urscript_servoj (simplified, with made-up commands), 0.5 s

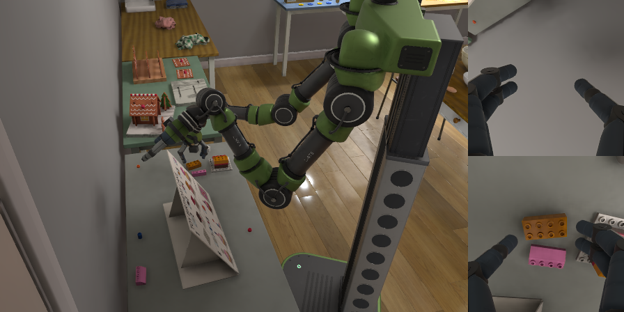R joints -1 29 58 31 -60 126, 688 -165 792, 0 0 -100, -70 -71 0, 71, tips 0 -44 145, 12 44 146, -12 44 146. L joints 0 20 129 -40 -97 -102, 617 291 1159, 71 0 -71, 6 100 6, 70, tips 0 44 145, 12 -43 146, -12 -43 146. Torso joints 639. Base. Camera 115 1151 1843, 23 -78 -59, -96 -28 0
right: servoj([-0.0092, 0.5078, 1.0130, 0.5497, -1.0526, 2.1965])
right: rq_move(111)
right: set_thumb([0.000, -0.044, 0.145])
right: set_index([0.012, 0.044, 0.146])
right: set_middle([-0.012, 0.044, 0.146])
left: servoj([-0.0016, 0.3404, 2.2549, -0.7042, -1.6970, -1.7879])
left: rq_move(113)
left: set_thumb([0.000, 0.044, 0.145])
left: set_index([0.012, -0.043, 0.146])
left: set_middle([-0.012, -0.043, 0.146])
set_torso([0.639])
set_base([0.000, 0.000, 0.0000])

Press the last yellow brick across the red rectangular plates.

right: servoj([-0.0082, 0.5443, 0.8520, 0.5963, -0.9541, 2.1074])
right: rq_move(112)
right: set_index([0.012, 0.044, 0.145])
left: rq_move(112)
left: set_thumb([0.000, 0.045, 0.145])
set_base([0.000, 0.000, 0.0001])
